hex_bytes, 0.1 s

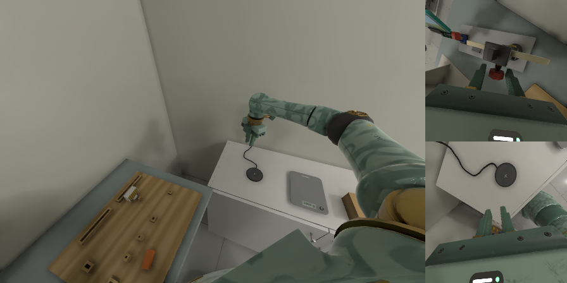R 185 476 529, -1 100 0, 49 1 -87, 20. L -609 513 -29, -21 88 -43, -3 44 90, 43. Base. Camera 1525, 0 67 74, 100 0 0

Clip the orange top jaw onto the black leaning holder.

800800800800800800D167FA80876E8008008009CB800800800
